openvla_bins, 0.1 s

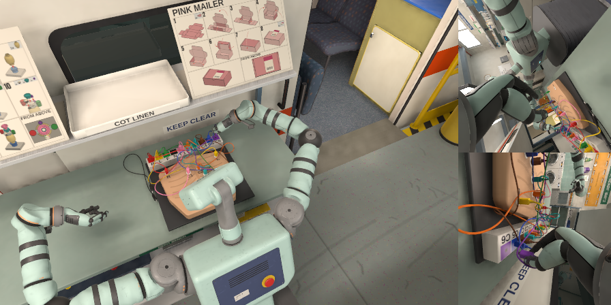R -63 -106 1386, -50 10 86, -71 52 -47, 0, tips 14 31 104, 14 50 105, 6 38 53. L -436 198 1018, 42 -25 87, -88 -35 32, 16, tips 13 -19 104, 13 -60 106, 5 -36 62. Base. Camera 1096, -2 -65 -76

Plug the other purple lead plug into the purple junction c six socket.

128 129 130 128 128 128 0 127 125 130 127 131 130 128 128 128 128 128 128 128 128 128 51 128 128 128 128 128 128 128 128 128 128 128 128
